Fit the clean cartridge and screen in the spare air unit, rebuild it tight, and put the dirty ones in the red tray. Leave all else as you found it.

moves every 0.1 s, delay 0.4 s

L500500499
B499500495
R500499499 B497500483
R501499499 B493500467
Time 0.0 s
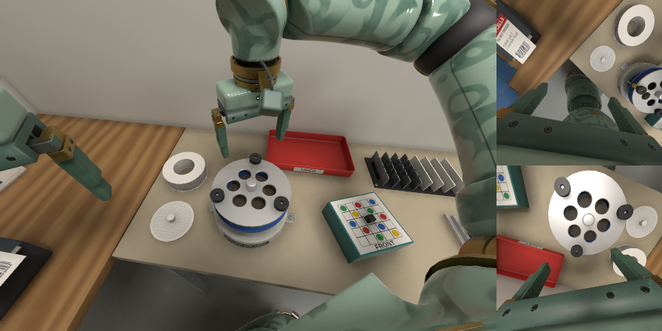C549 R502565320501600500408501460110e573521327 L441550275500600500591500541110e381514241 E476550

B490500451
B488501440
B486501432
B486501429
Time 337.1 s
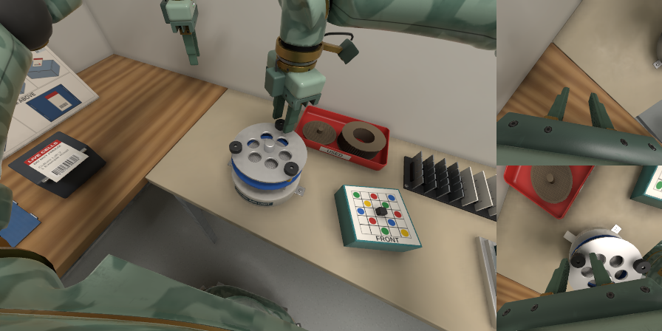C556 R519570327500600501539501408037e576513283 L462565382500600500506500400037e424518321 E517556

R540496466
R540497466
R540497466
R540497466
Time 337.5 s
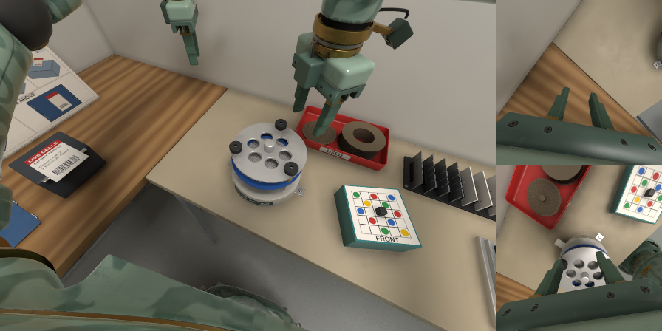C556 R530562317500600501538501408060e587507277 L462565382500600500506500400037e424518322 E517556

R540497465
R538497467
R531498473
R524498479
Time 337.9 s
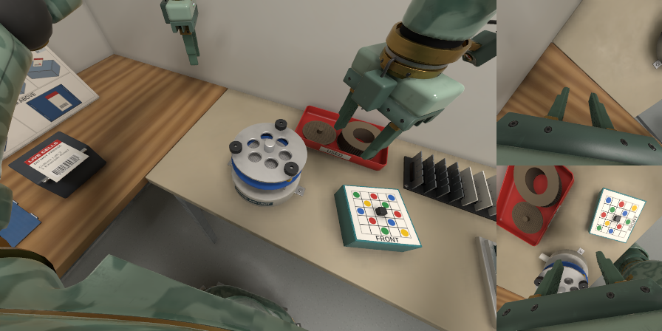C556 R545561305500600501538501408060e605507264 L462565382500600500506500400037e424518322 E517556

R513499488
hold
R500500499500500499500
hold
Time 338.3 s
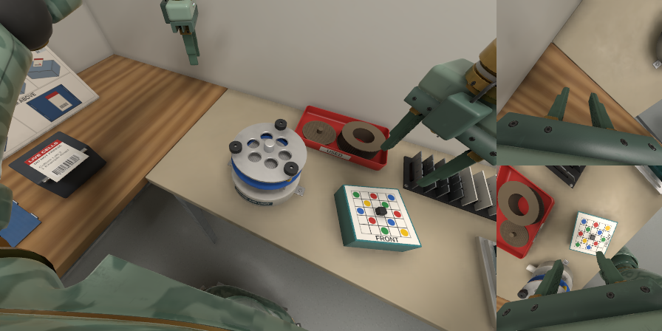C556 R561560291500600501538501408060e618509248 L462565382500600500506500400037e424518322 E517556

hold
hold
hold
hold
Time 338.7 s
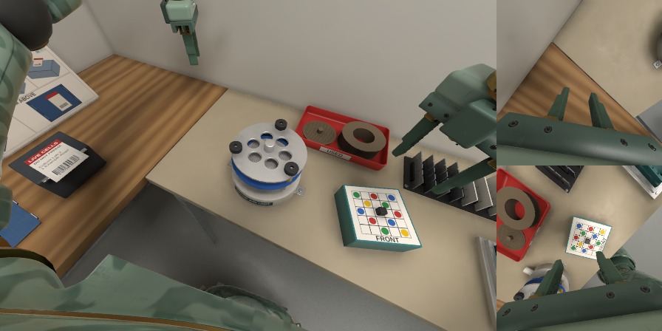C556 R564560289500600501538501408060e621509245 L462565382500600500506500400037e424518322 E517556

hold
hold
hold
hold
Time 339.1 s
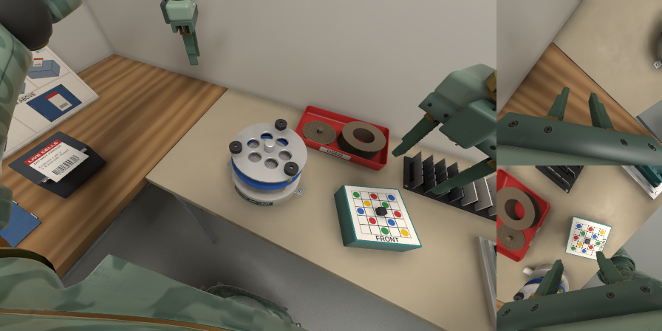C556 R564560289500600501538501408060e621509245 L462565382500600500506500400037e424518322 E517556

hold
hold
hold
hold
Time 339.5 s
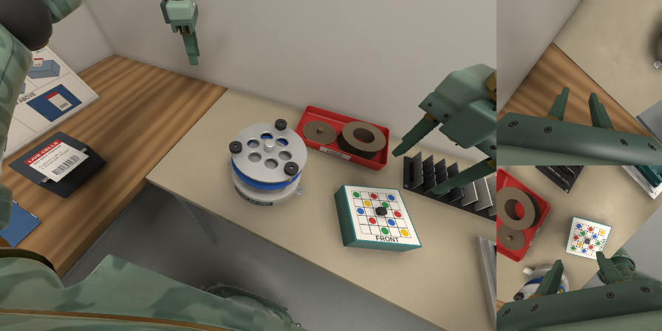C556 R564560289500600501538501408060e621509245 L462565382500600500506500400037e424518322 E517556

done
